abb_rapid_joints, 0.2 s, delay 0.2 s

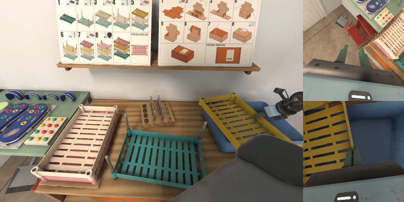R joints 91 106 -100 81 -68 34 -20, 317 -758 137, 47 -12 -87, -25 -97 0, 3. L joints 59 126 -46 134 -91 36 33, 368 493 334, 61 5 -79, 8 -100 0, 35. Torso joints 455. Base. Head -27 40. Camera 160 -39 630, 68 -35 -64, -45 -89 0
T_ROB_R: MoveAbsJ [90.5,105.5,-100.1,81.5,-68.2,33.8,-20.4], vmax, fine, tool0;
T_ROB_R: g_MoveTo 2.7;
T_ROB_L: MoveAbsJ [58.6,126.3,-46.4,133.6,-90.8,35.6,32.6], vmax, fine, tool0;
T_ROB_L: g_MoveTo 35.1;
Set_torso [455.0];
Set_base [0.0,0.0,0.0];
Set_head [-27.0,40.1];

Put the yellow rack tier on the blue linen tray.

T_ROB_R: MoveAbsJ [90.7,104.8,-101.8,80.7,-66.1,32.7,-22.0], vmax, fine, tool0;
T_ROB_R: g_MoveTo 0.4;
T_ROB_L: MoveAbsJ [58.6,126.3,-46.4,133.5,-90.7,35.6,32.6], vmax, fine, tool0;
Set_base [0.0,0.1,0.0];
Set_head [-26.9,40.2];
